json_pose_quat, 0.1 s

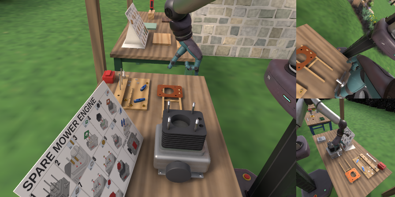R 422 -143 270, 26 0 -97, -96 -7 -26, 69, tips 15 -9 124, 16 104 124, 6 45 85, -11 41 83, -21 41 85. Base. Camera 530 558 628, 3 -81 -59, -100 -6 3
{"arm": {"position": [0.422, -0.143, 0.270], "rotation": [0.088, -0.725, 0.676, -0.096], "gripper": 0.069, "thumb": [0.015, -0.009, 0.124], "index": [0.016, 0.104, 0.124], "middle": [0.006, 0.045, 0.085], "ring": [-0.011, 0.041, 0.083], "little": [-0.021, 0.041, 0.085]}, "base": [0.000, 0.000, 0.000]}

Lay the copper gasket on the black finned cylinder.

{"arm": {"position": [0.422, -0.142, 0.270], "gripper": 0.071, "thumb": [0.015, -0.011, 0.123], "index": [0.015, 0.105, 0.124], "middle": [0.006, 0.043, 0.075], "ring": [-0.010, 0.040, 0.067], "little": [-0.021, 0.038, 0.063]}}
